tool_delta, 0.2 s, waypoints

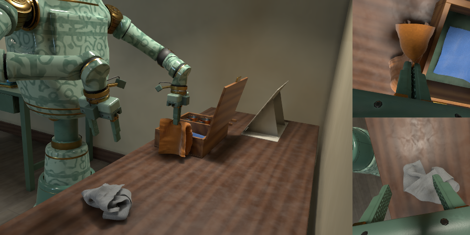R -189 309 851, 12 96 27, 90 1 -45, 69. L 25 364 1204, 0 100 -2, 44 1 90, 3. Base. Camera 516, 2 28 96, 100 -7 0

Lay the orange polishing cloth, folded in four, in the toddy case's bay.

L500518509500500500497 B500500500
